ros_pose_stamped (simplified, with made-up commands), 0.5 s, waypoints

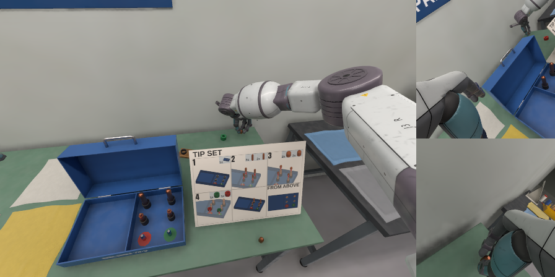R 895 -340 51, -1 -6 -100, 33 -94 5, 5, tips 22 43 153, 30 69 154, 6 69 154. L 487 496 357, 1 1 -100, -90 44 -1, 119, tips 22 14 152, 30 -130 154, 6 -130 154. Base. Head -10 42. Camera 199 -14 649, 73 -13 -67, -17 -98 0
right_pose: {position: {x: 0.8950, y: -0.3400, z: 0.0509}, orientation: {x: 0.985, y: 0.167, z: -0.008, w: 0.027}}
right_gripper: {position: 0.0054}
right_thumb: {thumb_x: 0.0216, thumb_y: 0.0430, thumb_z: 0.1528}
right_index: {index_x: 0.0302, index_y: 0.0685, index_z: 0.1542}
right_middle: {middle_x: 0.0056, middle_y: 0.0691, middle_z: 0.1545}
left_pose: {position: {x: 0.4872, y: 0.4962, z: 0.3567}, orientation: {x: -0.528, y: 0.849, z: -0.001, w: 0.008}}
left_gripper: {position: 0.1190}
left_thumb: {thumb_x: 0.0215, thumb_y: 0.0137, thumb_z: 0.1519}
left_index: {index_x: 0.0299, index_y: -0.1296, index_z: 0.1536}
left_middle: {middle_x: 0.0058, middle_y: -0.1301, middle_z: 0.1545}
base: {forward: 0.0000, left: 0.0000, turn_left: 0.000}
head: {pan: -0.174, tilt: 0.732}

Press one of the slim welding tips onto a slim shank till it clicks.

right_pose: {position: {x: 0.8949, y: -0.3399, z: 0.0759}, orientation: {x: 0.985, y: 0.167, z: -0.008, w: 0.027}}
right_gripper: {position: 0.0000}
right_thumb: {thumb_x: 0.0224, thumb_y: 0.0494, thumb_z: 0.1510}
right_index: {index_x: 0.0301, index_y: 0.0642, index_z: 0.1529}
right_middle: {middle_x: 0.0060, middle_y: 0.0664, middle_z: 0.1532}
left_pose: {position: {x: 0.4871, y: 0.4961, z: 0.3569}, orientation: {x: -0.528, y: 0.849, z: -0.001, w: 0.008}}
